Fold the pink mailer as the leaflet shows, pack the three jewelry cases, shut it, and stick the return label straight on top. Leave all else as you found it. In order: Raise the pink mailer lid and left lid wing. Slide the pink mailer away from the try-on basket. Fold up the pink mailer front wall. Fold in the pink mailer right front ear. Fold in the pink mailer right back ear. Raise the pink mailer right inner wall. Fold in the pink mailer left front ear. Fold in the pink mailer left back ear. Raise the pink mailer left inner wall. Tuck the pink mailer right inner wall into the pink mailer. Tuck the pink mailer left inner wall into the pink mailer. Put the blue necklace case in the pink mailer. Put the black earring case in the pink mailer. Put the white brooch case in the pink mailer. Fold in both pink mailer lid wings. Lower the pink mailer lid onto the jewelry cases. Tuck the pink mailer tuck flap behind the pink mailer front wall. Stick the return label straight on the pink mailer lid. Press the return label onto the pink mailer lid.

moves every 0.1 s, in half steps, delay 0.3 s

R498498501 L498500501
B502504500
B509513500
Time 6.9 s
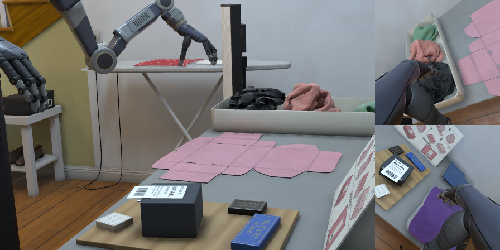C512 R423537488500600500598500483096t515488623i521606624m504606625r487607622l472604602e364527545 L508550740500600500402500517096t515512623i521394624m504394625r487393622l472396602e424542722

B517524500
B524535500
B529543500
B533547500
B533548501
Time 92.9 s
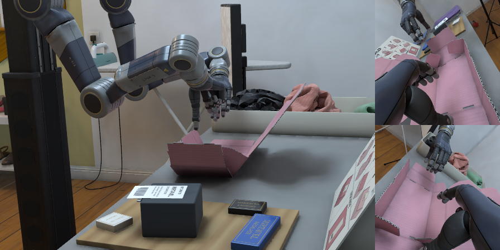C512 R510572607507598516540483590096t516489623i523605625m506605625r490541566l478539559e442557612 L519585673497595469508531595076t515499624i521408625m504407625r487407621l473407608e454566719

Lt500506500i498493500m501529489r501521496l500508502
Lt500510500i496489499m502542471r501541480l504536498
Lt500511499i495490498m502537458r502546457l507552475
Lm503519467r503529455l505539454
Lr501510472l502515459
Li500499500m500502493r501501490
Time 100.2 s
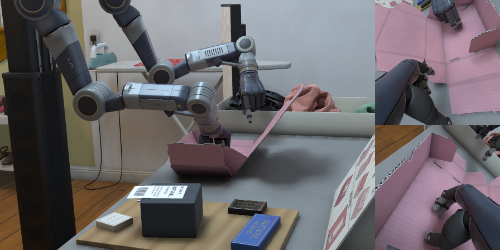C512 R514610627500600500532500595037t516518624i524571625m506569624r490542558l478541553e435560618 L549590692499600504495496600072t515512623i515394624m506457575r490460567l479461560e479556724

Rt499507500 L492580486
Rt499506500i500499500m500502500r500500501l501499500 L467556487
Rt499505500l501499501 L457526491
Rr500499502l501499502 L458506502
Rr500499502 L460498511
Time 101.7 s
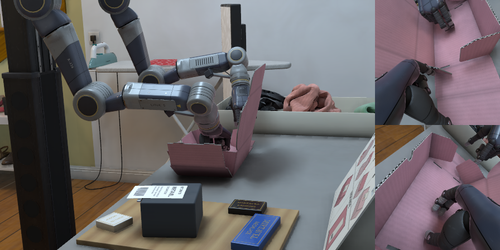C512 R514610627500600500532500595037t517518624i524571625m506568624r490543557l478542552e435560618 L537598682500600507495493600071t515512623i515396624m506457575r490460567l479461560e467562720

Rm500501500r500500501l500499501 L500512452i500501500
L507516457i500502500
Rr500499502l501499502 L512516463i500502501
Rl501500501 L515516470i500502501
Rt499507499 L514518476i500502501
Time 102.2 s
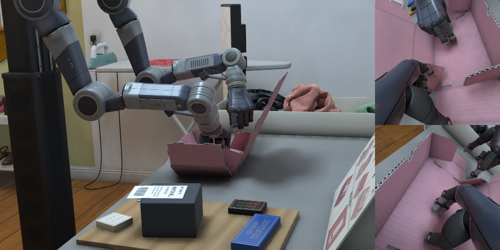C512 R514610627500600500532500595037t517518624i524571625m506570624r490542557l478541552e435560618 L535600668499600507495493600069t515512623i516399625m506457575r490460567l479461560e468562717

Rr500500499 L510510487
Ri499498500m500499500r500501499l500500499 L494492512i500501500
Rt499509499 L481478538
Rt499510499i499497500m500498500r500501499l500501499 L481476553
Rr500501498l500501499 L491480563
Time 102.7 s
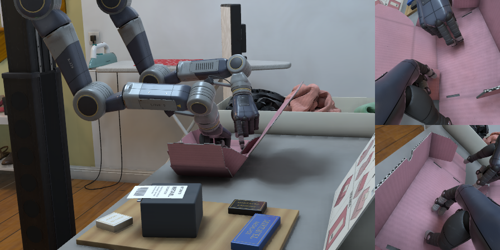C512 R514610627500600500532500595038t517518624i524571625m506570624r490542558l479541553e435560618 L538603662499600507495493600068t515512623i516403626m506457575r490460567l479461560e471561716

Rl500501499 L506490566i499494499
Rt499508500m500501500 L518500562i499492498
Ri500498500 L526508553i500493498
Rt499507500 L526510540
Rt499505500i500499500m500501500r500499501l501499501 L516506520
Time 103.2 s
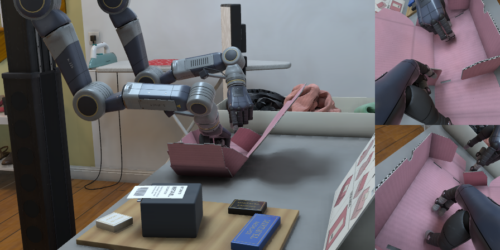C512 R514610627500600500532500595036t517518624i524571625m506568624r490543556l478542552e435560618 L535598676500600507495493600068t515512623i516401626m506457575r490460567l479461560e467562719

Rm500502500r500499502 Li500497499
Rt498504499i499500500r500499503l501499502
Rl500499502
Rt499506499i500499500m500499500 L500500500t500494501i500506501
Rt499510499i500497500m500497499 L499502508497504500500t500488501i500512501
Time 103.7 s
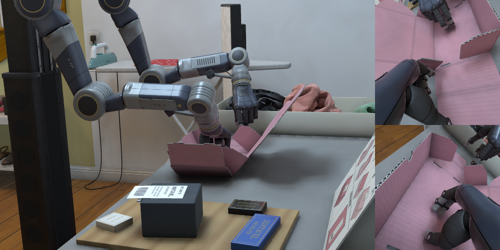C512 R514610627500600499532500595037t517518624i524571625m506570624r490542557l478541552e435560618 L540600685499600507495493600071t515512623i515397625m506457575r490460567l479461560e470561721

Rt499514499i499496500m500496499r500501498l500501498 L498504514494510499500t500486501i500512501
Ri499496500 L497504515493510501500t500488497i500508498
Rt499513499m500499500r499501497 L498504517493510501500t500489491i500509489
Rt499510499i500497500m500501501l500501499 L499504518494510499500t500488483i500512482
Rt499507499i500498500m500502501 L498504517496510501500t501491486i501510485
